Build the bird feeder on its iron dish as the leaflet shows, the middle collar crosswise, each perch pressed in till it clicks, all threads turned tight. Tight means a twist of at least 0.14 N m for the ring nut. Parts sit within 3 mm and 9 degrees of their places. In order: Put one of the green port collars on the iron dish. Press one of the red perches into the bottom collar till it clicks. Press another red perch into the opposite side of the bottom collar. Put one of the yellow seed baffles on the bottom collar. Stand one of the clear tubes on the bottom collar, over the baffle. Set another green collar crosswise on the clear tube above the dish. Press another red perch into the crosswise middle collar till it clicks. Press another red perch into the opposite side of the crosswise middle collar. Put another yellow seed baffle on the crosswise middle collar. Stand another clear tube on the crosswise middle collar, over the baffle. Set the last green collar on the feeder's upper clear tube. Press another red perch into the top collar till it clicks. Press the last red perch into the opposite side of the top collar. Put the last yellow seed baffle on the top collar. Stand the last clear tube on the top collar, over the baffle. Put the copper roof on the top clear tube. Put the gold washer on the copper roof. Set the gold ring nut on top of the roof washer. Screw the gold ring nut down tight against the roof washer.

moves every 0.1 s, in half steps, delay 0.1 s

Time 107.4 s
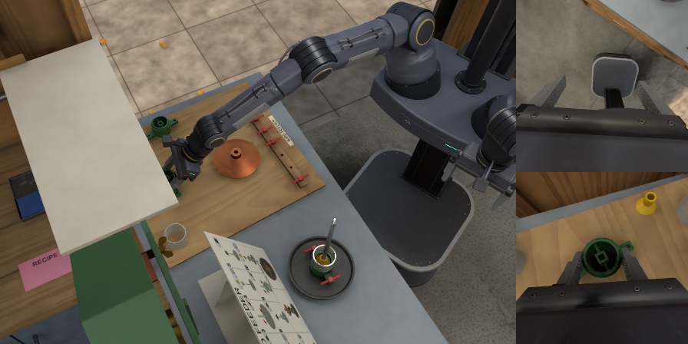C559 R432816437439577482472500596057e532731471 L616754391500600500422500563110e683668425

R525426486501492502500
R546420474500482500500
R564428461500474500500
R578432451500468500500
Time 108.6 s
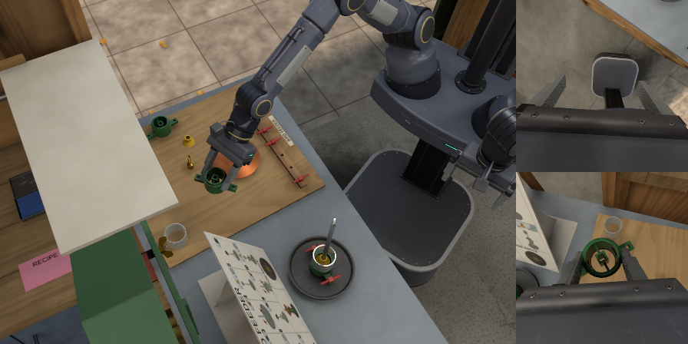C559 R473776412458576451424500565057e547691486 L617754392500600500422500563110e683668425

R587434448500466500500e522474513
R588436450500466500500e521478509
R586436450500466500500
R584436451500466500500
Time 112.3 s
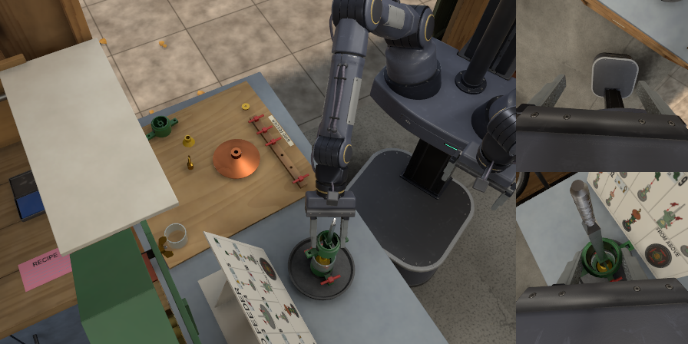C559 R539788373499577436400500501057e553695472 L617754391500600500422500563110e683668425

R503536501
R503524501
R503520501500500500515
R502510499
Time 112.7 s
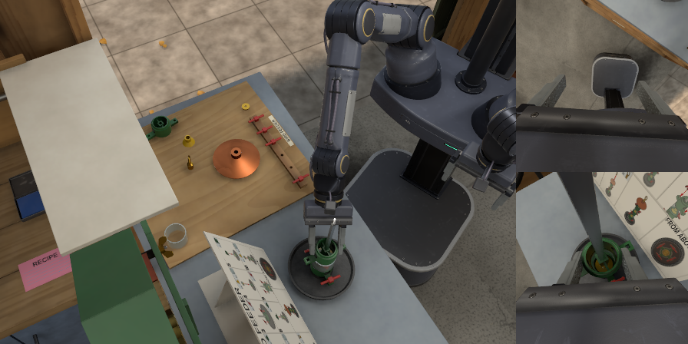C559 R539797373499577436400500501057e550700470 L617754392500600500422500563110e683668425

hold
R502500499
hold
hold
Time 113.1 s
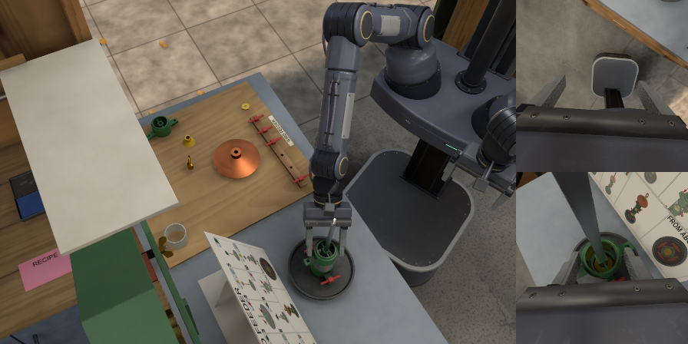C559 R539798373500577436400500501072e549701469 L617754392500600500422500563110e683668425

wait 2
R503492514
R504484533
R504476561
R502474585500502500460
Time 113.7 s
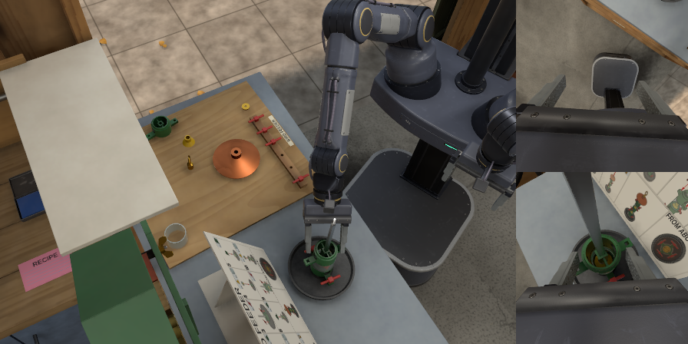C559 R539797376500577436400500501072e549699472 L617754391500600500422500563110e683668425

R497480604500510500460
R489494611500520500460
R479508615500530500500
R474518612500536500460
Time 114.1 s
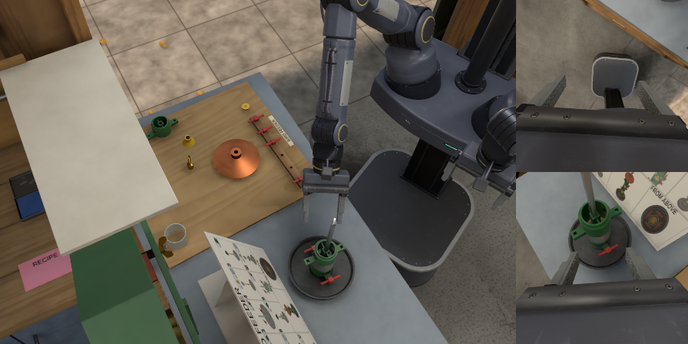C559 R538793396495576436400500508069e548690486 L617754392500600500422500563110e683668425

R471522616502540499460
R471522616503542501471
R470522614501540502500e498490533
R470522612500540500500e486498537
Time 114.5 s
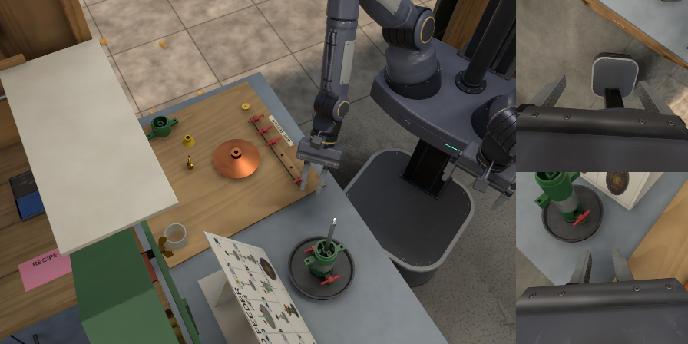C559 R531797420478577440406500535028e550684494 L617754392500600500422500563110e683668425

R469522616500542500500
R473520615500540500500
R473522615500540500500
R470522614501540502500
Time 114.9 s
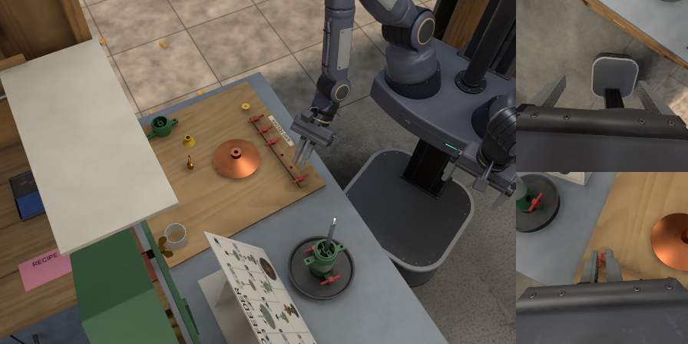C559 R525802444461576448420500561011e547684502 L617754392500600500422500563110e683668425

R472520613503540501500
R477520603502536499500
R483524584500530500500
R485528563500522500500
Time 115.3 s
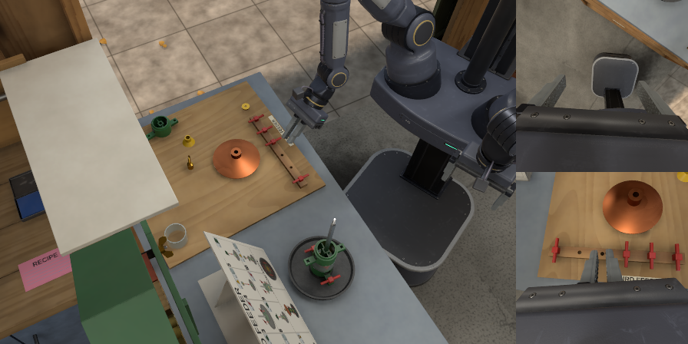C559 R519807467449577462440500580011e544686509 L617754392500600500422500563110e683668425

R493530539500514500500
R499526515
R503514503
hold
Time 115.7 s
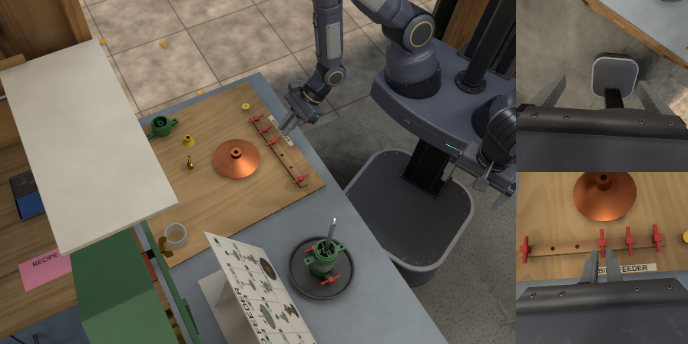C559 R516813476445577467450501586011e539691510 L616754392500600500422500563110e683668425

R503498501
hold
R502500499
R495510498
R489518493
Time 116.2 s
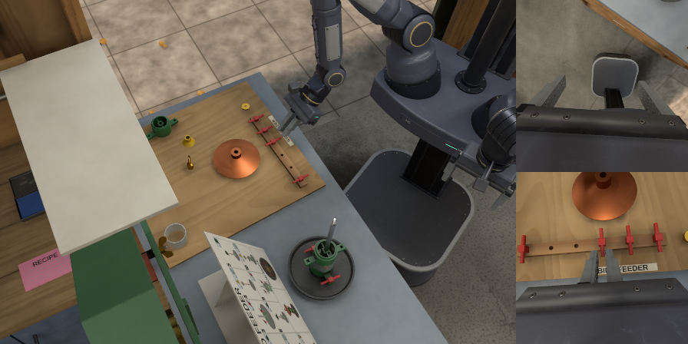C559 R516814476445577467450500586011e538692509 L617754392500600500422500563110e683668425

R486520492
R491516493
R492512495
R493512494
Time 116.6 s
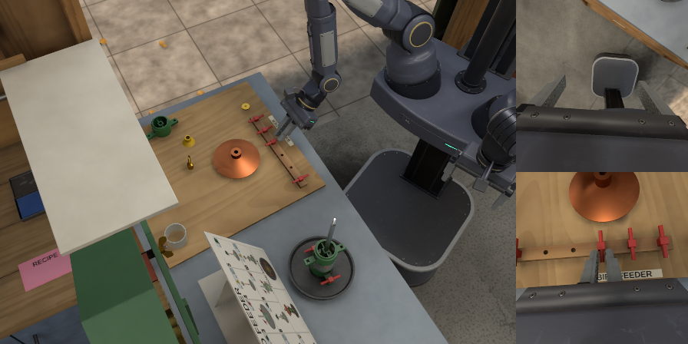C559 R513818474445577467450500586011e535696508 L617754391500600500422500563110e683668425

R497506497
hold
hold
R503500501501500502489
hold
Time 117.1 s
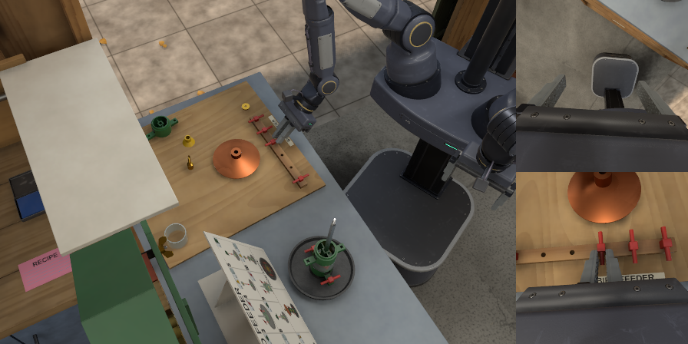C559 R512819474445577467450500586011e534698507 L617754392500600500422500563110e683668425

hold
hold
hold
hold
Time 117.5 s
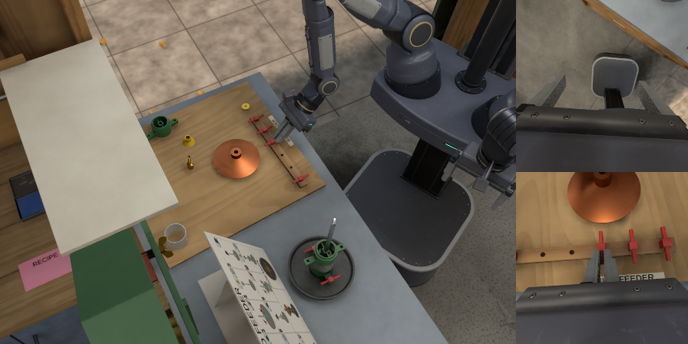C559 R512819474444576468450500586006e534698506 L617754392500600500422500563110e683668425

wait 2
R502486499
R504470499
R506450493500496500500
R509442484500492500500
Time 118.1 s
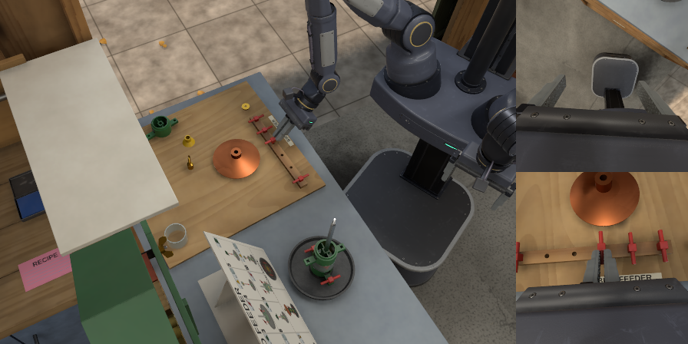C559 R512815473444576467449500586006e536695507 L617754391500600500422500563110e683668425

R517446461500482500500
R526460439500472500500
R533470423500464500500
R535476418500462500500
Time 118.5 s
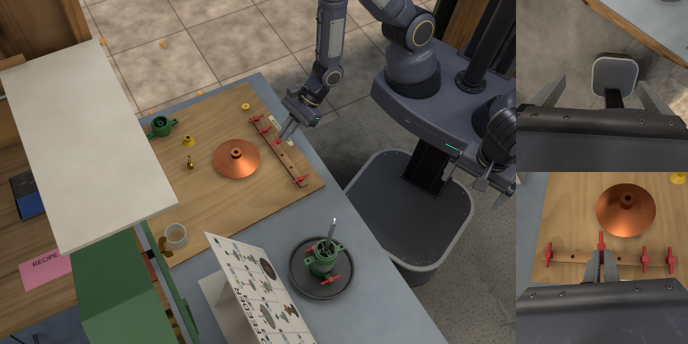C559 R516805464450577459437500577006e544685509 L617754392500600500422500563110e683668425

R535478418500460500500
R537478417500458500500
R537476417500460500500
R538476419500462500500
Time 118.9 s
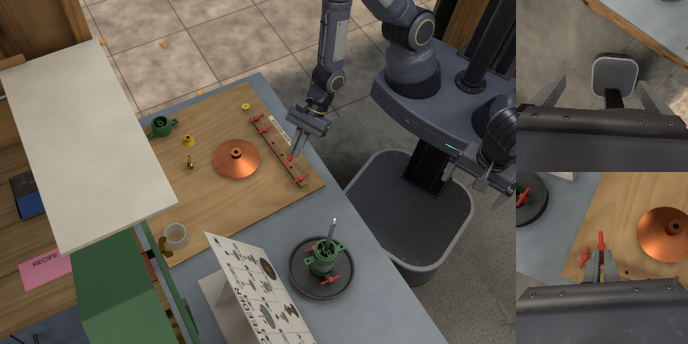C559 R523801447464577447417500556006e547683507 L617754391500600500422500563110e683668425

R539476417498460501500
R540478419500460500500
R538478419500460500500
R539478421500460500500
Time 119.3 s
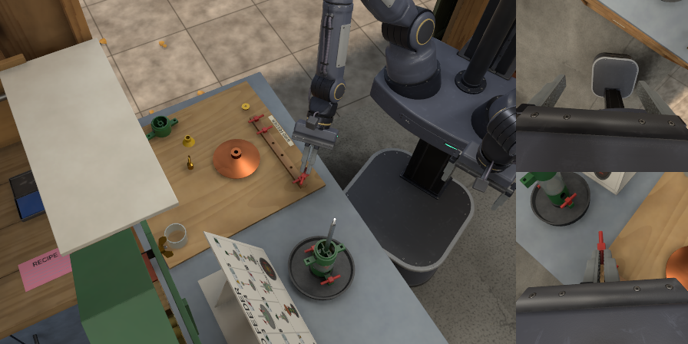C559 R531797430480577439405499530006e548683505 L616754392500600500422500563110e683668425

R539478421500460500500
R539478423499460498500
R539476421497460499500
R539476421498460501500
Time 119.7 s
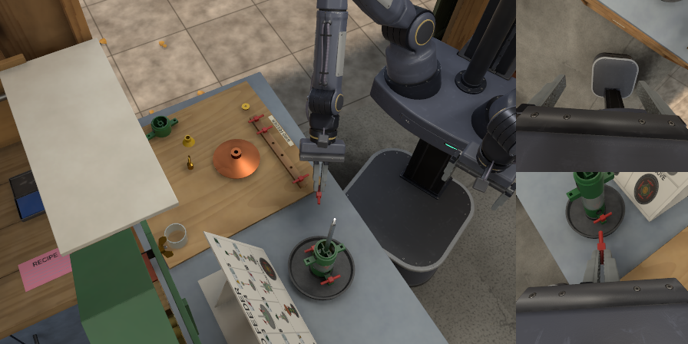C559 R539792413499577436400500501006e544687503 L617754391500600500422500563110e683668425

R539478423500460500500
R539480423500460500500
R536488424500464500500
R531498424498468501500
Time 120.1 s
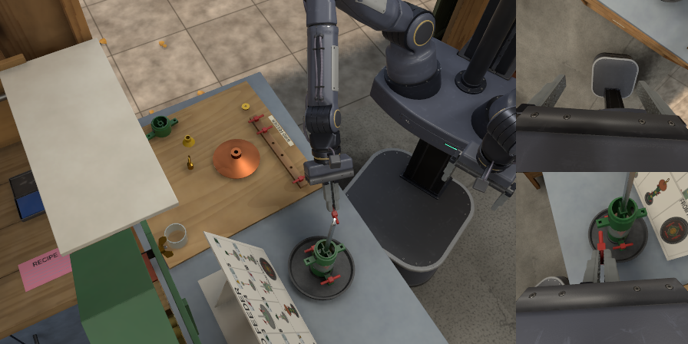C559 R546788397517577438404500473006e537696498 L617754391500600500422500563110e683668425

R523516431498480501500
R512532446500490500500
R508530465
R503522480
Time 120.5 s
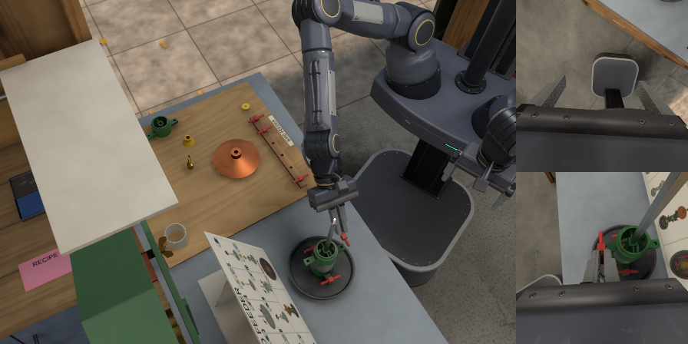C559 R549793384525577441408500460006e534707487 L617754391500600500422500563110e683668425

R503510490
hold
hold
hold
R501502502498498501500
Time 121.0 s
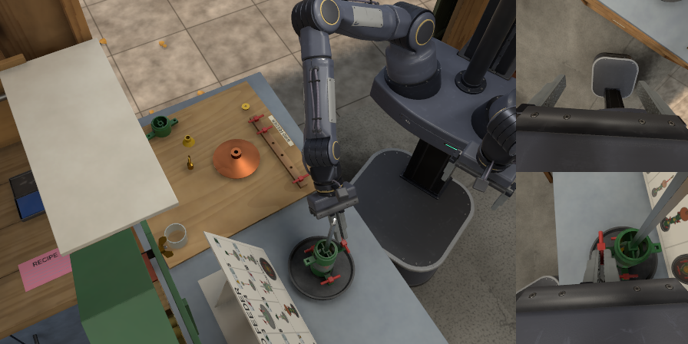C559 R549795382525577441408500461006e533709484 L617754392500600500422500563110e683668425

R498506501
R500512500
R503512501
R503514501
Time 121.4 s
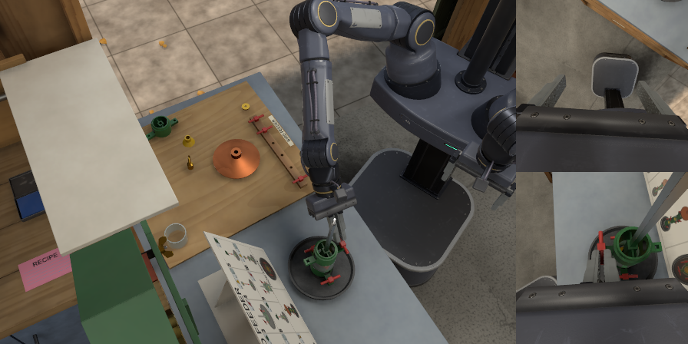C559 R549796382525576441408499460006e533711484 L617754392500600500422500563110e683668425

R503516501
R502516499
R503518501500500500500
hold
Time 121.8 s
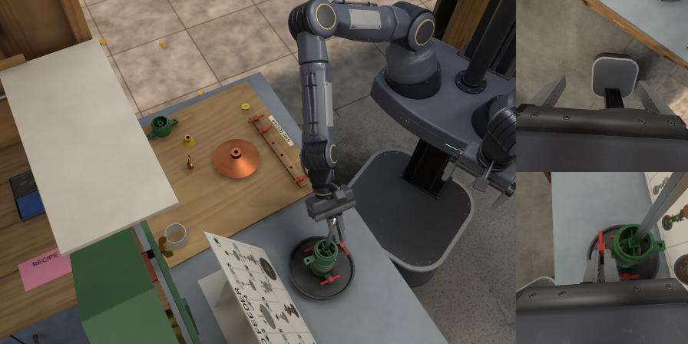C559 R549798382526576440408499460006e532713484 L617754392500600500422500563110e683668425

hold
R503510501
R503504501
R503500501
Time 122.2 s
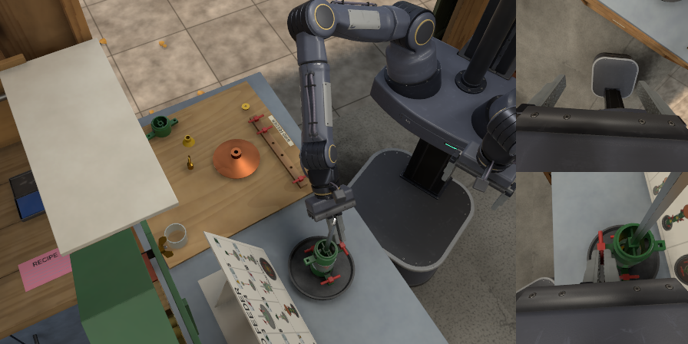C559 R549799382526575439408499460006e531714484 L617754392500600500422500563110e683668425

R503496501
hold
hold
hold
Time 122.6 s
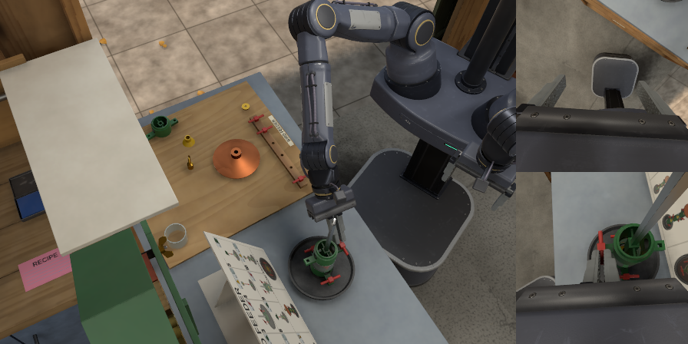C559 R549798382526576441408499460006e532713484 L617754391500600500422500563110e683668425

hold
R503498501500502500510
R503498501500502500506
hold
hold
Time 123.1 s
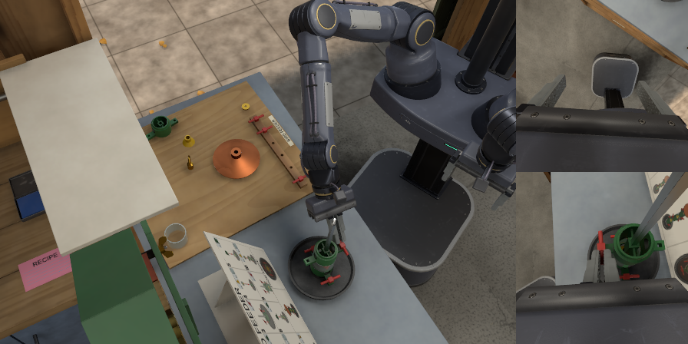C559 R549798382525576441408500460007e532712484 L617754391500600500422500563110e683668425

hold
hold
R502492506
R499482513
R495468527
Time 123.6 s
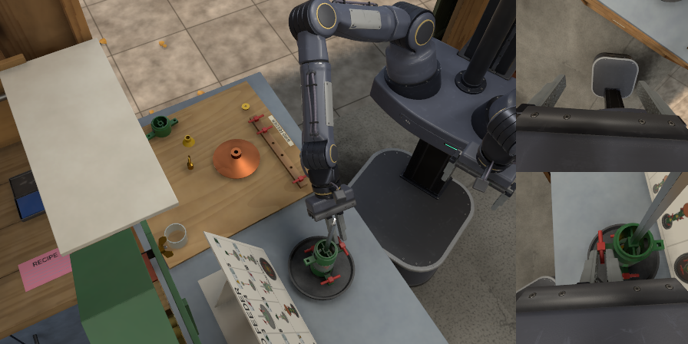C559 R549798382525576440408500460012e532712484 L617754391500600500422500563110e683668425

R495456543
R494456562500506500500
R486472576500518500500
R478490583500528500500
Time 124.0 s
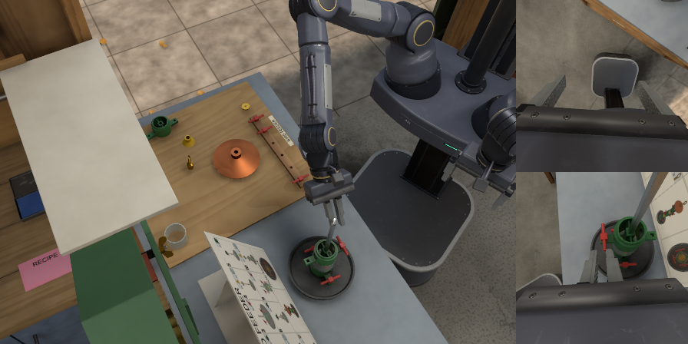C559 R547790391524576440407499462012e532705494 L616754392500600500422500563110e683668425

R472508585500534500500
R468516585500538500500
R467520583500538500500
R468518585500538500500
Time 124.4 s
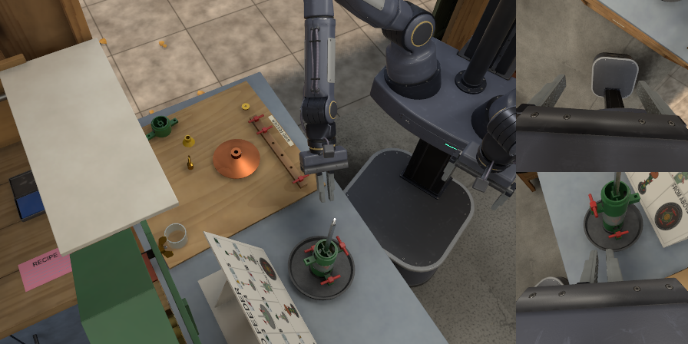C559 R541791408510576436401499485012e537694505 L617754392500600500422500563110e683668425

R469520587502538499500
R468520589502540499500
R469518587500538500500
R467518587501540502500
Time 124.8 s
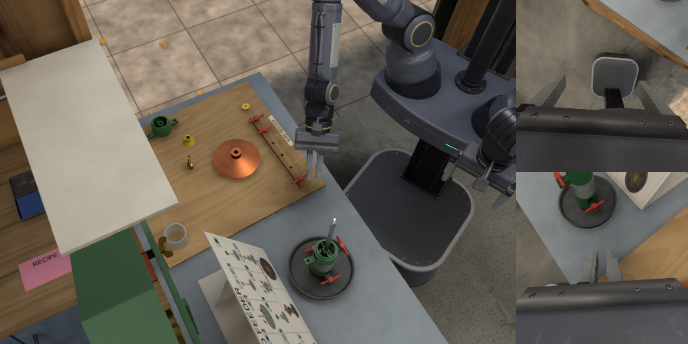C559 R533795426492576436401500513012e542687511 L617754392500600500422500563110e683668425

R466520590501540502500
R469518587502538499500
R466520592502538499500e497502527
R468520589500540500500
